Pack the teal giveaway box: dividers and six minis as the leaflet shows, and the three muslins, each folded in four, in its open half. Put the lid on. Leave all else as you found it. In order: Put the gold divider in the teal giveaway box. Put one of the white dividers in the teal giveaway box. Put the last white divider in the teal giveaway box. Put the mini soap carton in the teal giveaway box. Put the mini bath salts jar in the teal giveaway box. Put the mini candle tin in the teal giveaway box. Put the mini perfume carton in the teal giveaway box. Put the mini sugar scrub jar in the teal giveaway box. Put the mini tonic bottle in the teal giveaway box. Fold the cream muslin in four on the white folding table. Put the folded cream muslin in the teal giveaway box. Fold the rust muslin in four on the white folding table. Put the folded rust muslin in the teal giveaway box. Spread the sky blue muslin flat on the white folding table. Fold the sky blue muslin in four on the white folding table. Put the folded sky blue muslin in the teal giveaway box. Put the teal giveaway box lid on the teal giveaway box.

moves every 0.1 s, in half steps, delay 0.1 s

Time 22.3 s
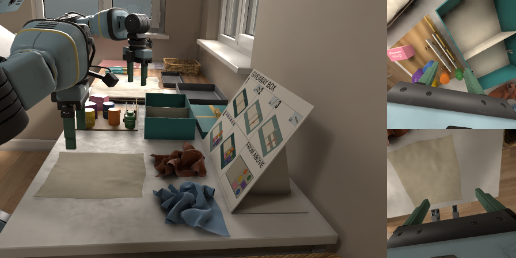C521 R437575431501600499513499401110e432534356 L450573566500600500580500440054e380529595

L494520542500464500492
L494520542500464500500
L494522542500462500492
L492522544500462500500
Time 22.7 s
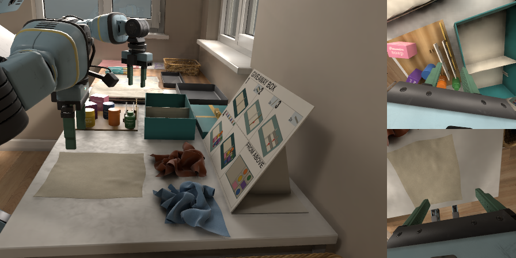C521 R437575431501600499513499401110e432534356 L449578575500600500593500464038e376532598

L493522545500464500492
L493520545500464500500
L494520542500464500493e484506507
L492520541500464500500e489504505
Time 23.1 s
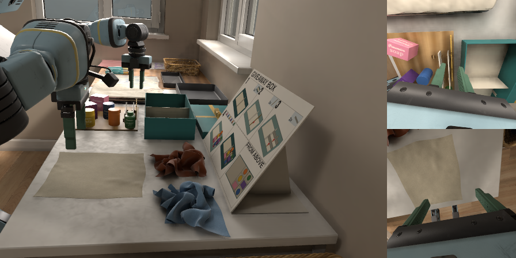C521 R437575431501600499513499401110e432534356 L447582584500600499600500491023e372535600

L495518538500468500500
L495514530500476500500
L497510520501484501500
hold
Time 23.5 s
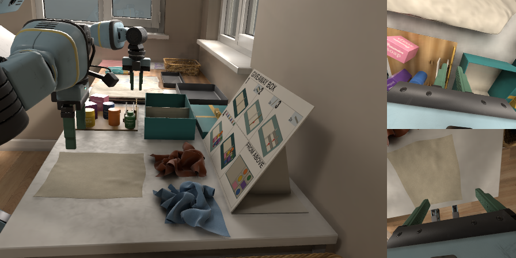C521 R437575431501600499513499401110e432534356 L446586591500600499599500512022e369537601

L500500500500498500497
hold
L500500500
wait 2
L500506500
